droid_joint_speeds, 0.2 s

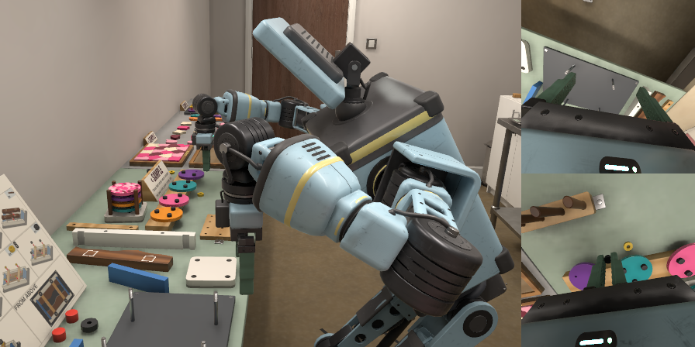R joints 109 78 -70 95 89 -99 25, 468 -513 88, -1 0 -100, 14 99 0, 12. L joints 136 76 -80 118 106 -110 45, 401 384 203, 0 0 -100, 0 100 0, 110. Torso joints 353. Base. Camera 448 1102 604, -10 -94 -32, -100 10 2

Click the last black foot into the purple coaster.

[0.01, -0.20, 0.08, -0.97, -0.19, -0.04, -0.80, 1.00, 0.00, 0.00, 0.00, 0.00, 0.00, 0.00, 0.00, 0.00, 0.000, 0.000, 0.000, 0.00]
